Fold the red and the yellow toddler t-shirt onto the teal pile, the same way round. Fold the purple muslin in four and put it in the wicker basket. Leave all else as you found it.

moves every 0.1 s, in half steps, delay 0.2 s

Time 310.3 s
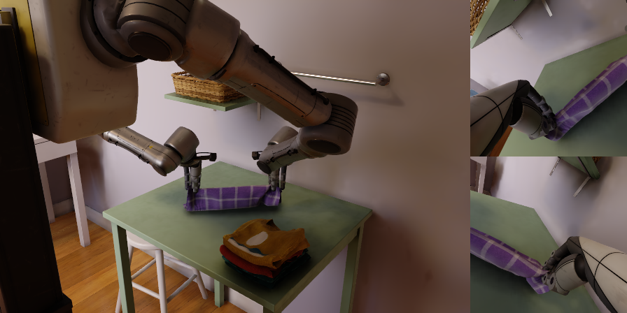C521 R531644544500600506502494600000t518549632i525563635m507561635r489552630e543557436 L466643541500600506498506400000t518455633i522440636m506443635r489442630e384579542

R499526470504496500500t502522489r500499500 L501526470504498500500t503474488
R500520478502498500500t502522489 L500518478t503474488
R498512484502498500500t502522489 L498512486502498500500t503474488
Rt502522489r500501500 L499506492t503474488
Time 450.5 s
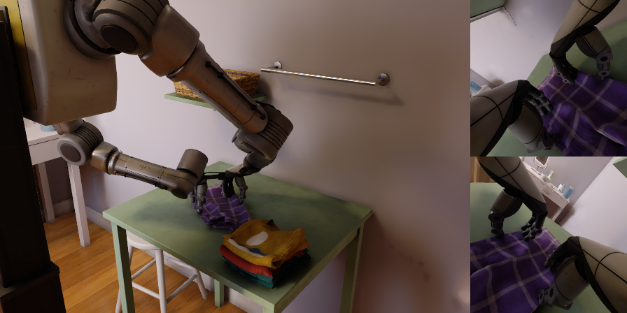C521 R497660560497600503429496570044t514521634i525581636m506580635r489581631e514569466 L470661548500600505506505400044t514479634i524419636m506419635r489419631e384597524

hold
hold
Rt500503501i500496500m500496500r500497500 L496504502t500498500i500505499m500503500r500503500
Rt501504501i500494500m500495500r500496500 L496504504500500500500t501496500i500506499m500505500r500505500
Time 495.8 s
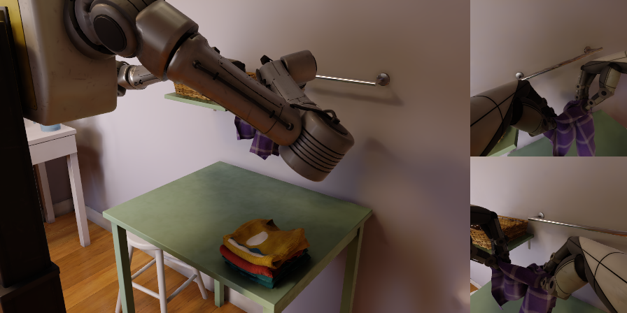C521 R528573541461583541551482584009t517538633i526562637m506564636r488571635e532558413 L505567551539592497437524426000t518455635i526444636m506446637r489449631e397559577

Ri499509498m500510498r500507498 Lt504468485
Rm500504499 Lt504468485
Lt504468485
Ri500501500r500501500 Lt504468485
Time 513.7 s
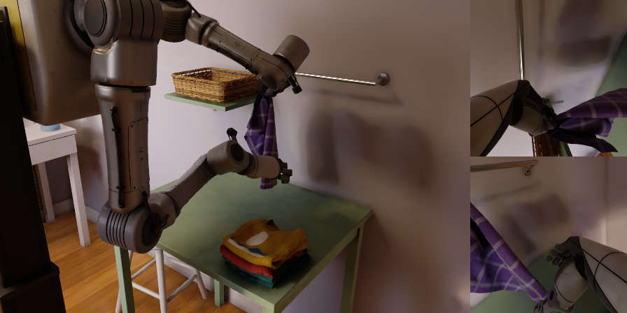C521 R523624532506562578600500492085t510500634i525601635m506601635r489602631e446603421 L524567559442564550435500424000t518454635i526443637m505446636r489449631e454511537

R507520529e548500513 Lt504469485
R509520527e548498513 Lt504469485
R509520525e544496513 Lt504469485
R508518521e536496514 Lt504469485
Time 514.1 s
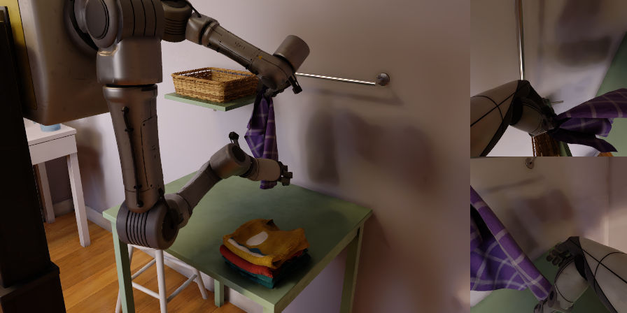C521 R525629538506562578600500492085t510500634i525601635m506601635r489602631e455603423 L525568559442564550435500424000t518454635i526443637m505446636r489449631e454511537

R508512515e528498513 Lt504469485
R505506511e525498509 Lt504469485
R501504506e519498504 Lt504469485
Re510498503 Lt504469485
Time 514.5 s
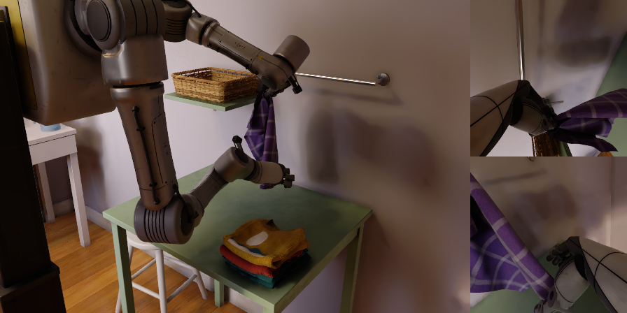C521 R527632543506562579600500492085t510500634i525601635m506601635r489602631e462602426 L525568559442564550435500424000t518454635i526443637m505446636r489449631e454510537

Lt504469485
Lt504469485
Rt500499500i500499500m500499500 Lt504469485
R500498500t500503500i500496500m500495500r500496500 Lt504469485
R502498498t501506500i500492500m500492500r500493500e520498498 Lt504469485
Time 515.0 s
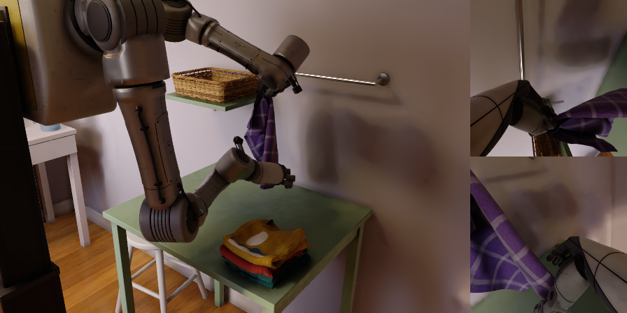C521 R528633544506562578600500492085t510500634i525601635m506601635r489602631e464602426 L524567559442564550435500424000t518454635i526443637m505446636r489449631e454510537

R504498498t502509500i500490500m500490500r500490500e528496495 Lt504469485
R504498498t502510500i500490500m500490500r500489500e528494495 Lt504469485
R504498498t502510500i500490500m500489500r500489500e526494495 Lt504469485
R504498498t502510500i500489500m500489500r500489500e526496495 Lt504469485
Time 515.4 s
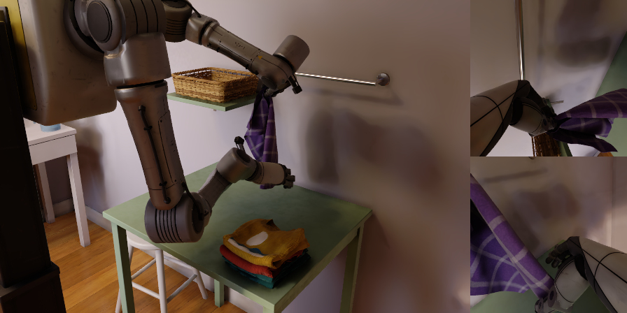C521 R529633544506562579600500492068t511507634i525591635m506592635r489593631e467602425 L525568559442564550435500424000t518454635i526443637m505446636r489449631e454511537

R504498498t502510500i500495500m500495500r500495500e522496498 Lt504469485
R504498498t501503500i500496500m500496500r500495500 Lt504469485
R504498500t500504500i500496500r500494500 Lt504469485
R504496500t500499500i500499500m501500500r500496500 Lt504469485
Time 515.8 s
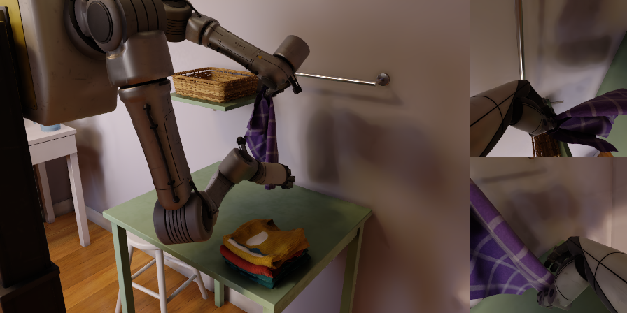C521 R530634543506562578600500492045t514520634i525581635m506581635r489582631e471601423 L525568559442564550435500424000t518454635i526443637m505446636r489449631e454510538

R504496498t500502500i500499500m500499500r500501500 Lt504469485
R504498498t500506499i500496499m500498500r499500500 Lt504469485
R504498498t500501500i499500500m500500501r500499500 Lt504469485
R504498498t500501500i500501500m500501500r500501500 Lt504469485
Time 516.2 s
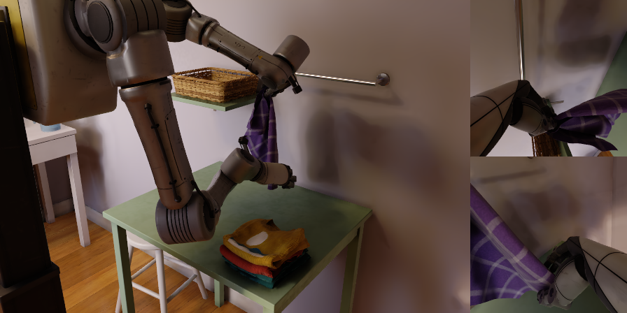C521 R532633543506562578600500492042t514521634i525578635m507579635r489578632e472601423 L525568559442564550435500424000t518454635i526443637m505446636r489449631e454510538

R504498498m500501500 Lt504469485
R504498500 Lt504469485
R504496500 Lt504469485
R504496498 Lt504469485
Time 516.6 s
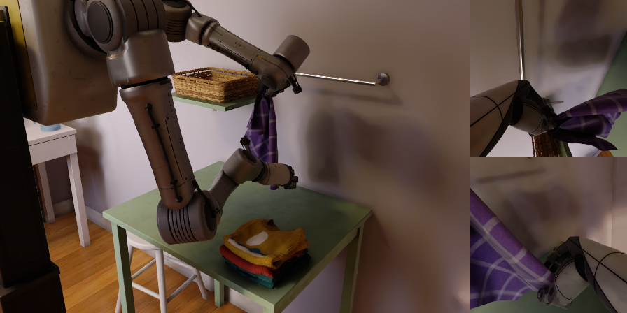C521 R533634542506562578600500492040t514523634i525578635m506579635r489579632e473600423 L525568559442564550435500424000t518454635i526443637m505446636r489449631e454510538

Lt504469485
Lt504469485
Lt504469485
Lt504469485
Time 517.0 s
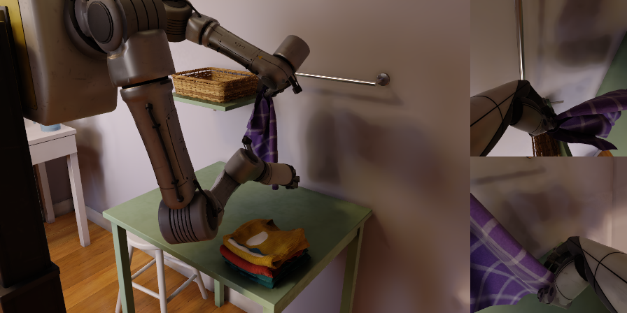C521 R534633542506562578600500492040t514523634i525578635m506579635r489579632e474600423 L525568559442564550435500424000t518454635i526443637m505446636r489449631e454510538

Lt504469485
Lt504469485
Rm500499500r500499500 Lt504469485
R500498498500504500500t501504500i500496500m500496500r500495500 Lt504469485
R504500498500510500500t501505500m500495500 Lt504469485
R506500499500512500500i500495500m500495500r500494500e496502517 Lt504469485
R504498500500512498500t501504500i500495500m500495500r500494500e504500514 Lt504469485
R504500500500512498500i500495500m500495500r500494500e506498513 Lt504469485
R506500497500514500500t501503500i500495500m500495500r500494500e506498515 Lt504469485
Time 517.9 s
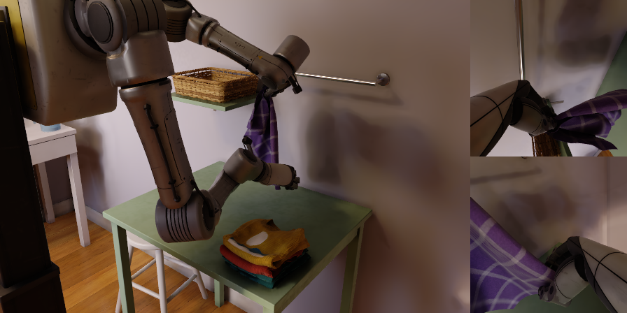C521 R535634542510562578599500487032t515527634i525575635m506575635r489575632e472601425 L525568559442564550435500424000t518454635i526443637m505446636r489449631e454510538

R506498497500514500500t501503500i500495500m500495500r500494500e508498515 Lt504469485
R504498500500512500500t501503500i500495500m500495500r500494500e510498515 Lt504469485
R506498499500508500500t501503500i500495500m500495500r500494500 Lt504469485
R508500499500504500500t501504500i500495500m500495500r500494500 Lt504469485
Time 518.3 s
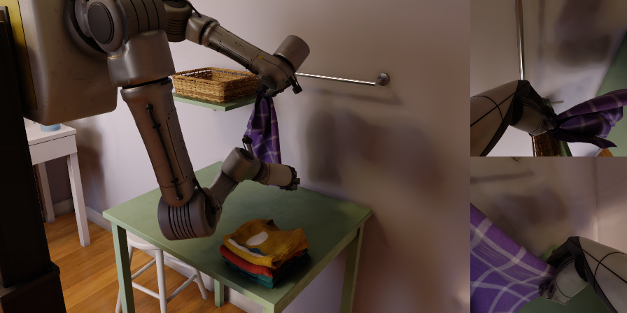C521 R537634541517562577598500478022t515530634i525569635m506569635r489567632e473601427 L525568559442564550435500424000t518454635i526443637m505446636r489449631e454510538

Ri500495500m500495500r500494500 Lt504469485
R500498498t501504500i500495500m500495500r500494500 Lt504469485
Rt501504501i500495500m500495500r500494500 Lt504469485
Ri500494500m500495500r500495499 Lt504469485
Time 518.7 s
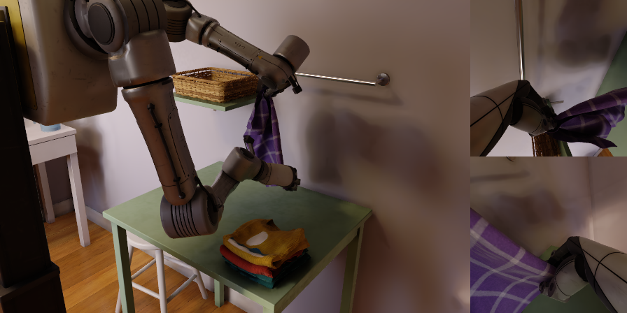C521 R539634541521562576596500473010t516535634i525561636m506562636r489559632e474600428 L525568559442564550435500424000t518454635i526443637m505446636r489449631e454510538

Rt501505500i500494500m500494500 Lt504469485
Rt501506500i500494499m500494500 Lt504469485
Rt501507500r500499500 Lt504469485
Rt501506499i499497499m500497499 Lt504469485
